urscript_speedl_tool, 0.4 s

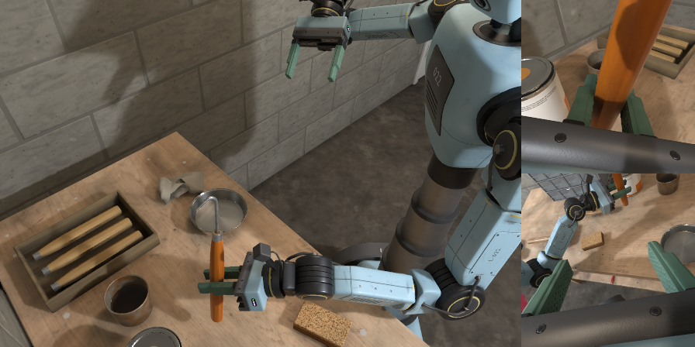R 104 477 765, -27 56 -79, -87 20 44, 85. L -105 722 415, -96 26 12, 19 26 95, 26. Camera 873, 0 71 70, 100 0 0

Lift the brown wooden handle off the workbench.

speedl(in_tool([-0.012, 0.047, 0.105, -0.09, -0.39, -0.09]), a=5) # right
rq_move(85) # right
speedl(in_tool([0.032, 0.075, -0.003, -0.06, 0.07, 0.66]), a=5) # left
rq_move(255) # left
